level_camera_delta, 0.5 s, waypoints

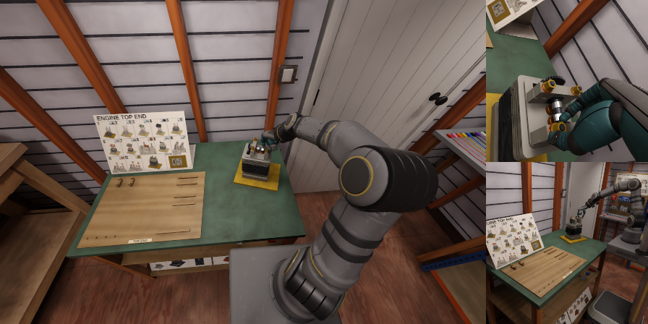R 99 518 514, -1 100 1, -52 -1 85, 8, tips 13 26 105, 13 54 105, 6 38 58. Base. Camera 746, 0 76 65, 100 0 0

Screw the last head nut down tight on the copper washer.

R500500500500500500492t493511499i507489499m500500499 B500501500
